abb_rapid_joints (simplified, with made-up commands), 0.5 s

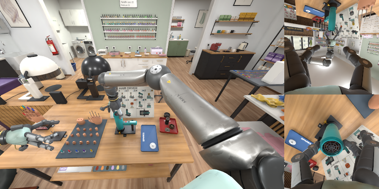R joints 102 4 -117 60 -73 24 125, 642 -56 193, 0 0 -100, 93 37 -1, 56, tips 0 -38 144, 23 78 145, 0 36 147, -23 80 144. L joints 61 67 -61 85 -52 50 -50, 585 263 294, 16 -93 -34, 99 17 1, 61, tips 0 40 145, 23 -101 131, 0 -39 147, -23 -101 131. Torso joints 767. Base. Head -24 36. Camera 136 -33 729, 74 -32 -59, -40 -92 0
T_ROB_R: MoveAbsJ [102.4,3.6,-117.4,59.9,-73.0,23.8,125.0], v10, fine, tool0;
T_ROB_R: g_MoveTo 56.3;
T_ROB_R: Set_thumb [0.0,-37.7,144.1];
T_ROB_R: Set_index [23.0,77.8,144.9];
T_ROB_R: Set_middle [0.0,36.3,146.7];
T_ROB_R: Set_ring [-23.0,79.8,144.0];
T_ROB_L: MoveAbsJ [61.3,66.9,-61.3,84.7,-52.1,50.3,-49.7], v10, fine, tool0;
T_ROB_L: g_MoveTo 61.5;
T_ROB_L: Set_thumb [0.0,40.3,145.1];
T_ROB_L: Set_index [23.0,-101.1,130.6];
T_ROB_L: Set_middle [0.0,-38.9,146.9];
T_ROB_L: Set_ring [-23.0,-100.9,130.8];
Set_torso [766.9];
Set_base [0.0,0.0,0.0];
Set_head [-23.7,36.3];

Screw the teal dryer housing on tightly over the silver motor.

T_ROB_R: MoveAbsJ [103.2,3.6,-117.0,59.9,-74.0,24.3,125.0], v10, fine, tool0;
T_ROB_R: g_MoveTo 69.6;
T_ROB_R: Set_thumb [0.0,-44.9,145.1];
T_ROB_R: Set_index [23.0,93.4,136.2];
T_ROB_R: Set_middle [0.0,43.0,146.5];
T_ROB_R: Set_ring [-23.0,98.1,133.2];
T_ROB_L: MoveAbsJ [61.2,67.0,-61.3,84.8,-52.1,50.3,-49.6], v10, fine, tool0;
T_ROB_L: g_MoveTo 61.6;
T_ROB_L: Set_thumb [0.0,40.0,145.1];
T_ROB_L: Set_index [23.0,-103.3,128.4];
T_ROB_L: Set_middle [0.0,-38.6,146.9];
T_ROB_L: Set_ring [-23.0,-103.1,128.6];
Set_base [0.0,0.1,0.0];
Set_head [-23.5,36.3];
